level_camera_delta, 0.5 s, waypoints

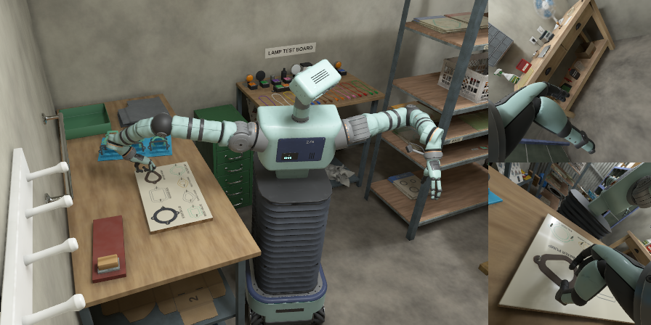R -431 1082 1574, 2 100 9, 100 -2 -4, 14, tips 14 21 91, 14 58 92, 5 36 62. L 705 948 1284, 0 100 0, -8 0 100, 81, tips 13 10 103, 18 -89 104, 3 -89 105. Base. Camera 1126, 1 54 84, 100 -1 0

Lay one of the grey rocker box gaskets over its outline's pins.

R500476501500500500501t500500500i500500499m500500500 L500500500 B500500500
